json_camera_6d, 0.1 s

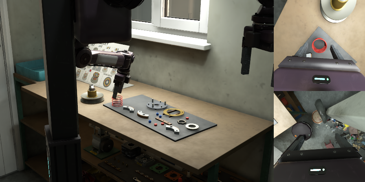R 315 -40 889, 0 95 31, 33 30 -90, 110. L -105 13 1851, -25 89 37, 26 -30 92, 78. Base. Camera 1466, 0 -95 -31
{"right": {"position": [0.315, -0.040, 0.889], "rotation": [0.945, -0.098, 0.313, 0.328, 0.297, -0.897], "gripper": 0.110}, "left": {"position": [-0.105, 0.013, 1.851], "rotation": [-0.932, -0.328, 0.158, 0.262, -0.304, 0.916], "gripper": 0.078}, "base": [0.000, 0.000, 0.000]}

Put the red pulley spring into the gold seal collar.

{"right": {"position": [0.315, -0.040, 0.889], "rotation": [0.945, -0.099, 0.313, 0.328, 0.296, -0.897], "gripper": 0.110}, "left": {"position": [-0.104, 0.032, 1.857], "rotation": [-0.931, -0.328, 0.158, 0.262, -0.304, 0.916], "gripper": 0.078}, "base": [0.000, 0.000, 0.000]}
